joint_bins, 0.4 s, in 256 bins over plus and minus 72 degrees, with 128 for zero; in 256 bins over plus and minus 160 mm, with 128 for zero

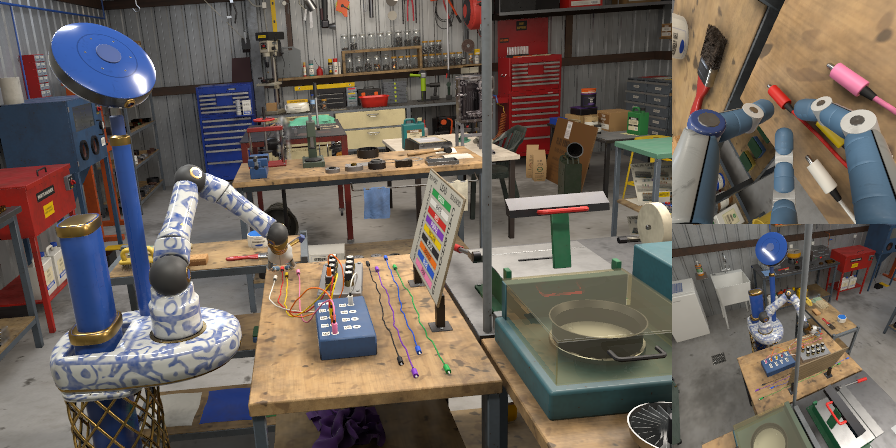R joints 92 -47 127 115 110 61 57, 344 483 937, -2 73 -68, 0 -68 -73, 22, tips 0 -19 147, 17 9 146, -17 10 147. Torso joints 542. Base. Camera 471 -1662 1685, 3 96 -27, 100 -6 -7

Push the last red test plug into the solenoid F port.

127 120 128 123 133 130 130 40 128 128 128 128 128 128 128 128 128 128 128 128 128
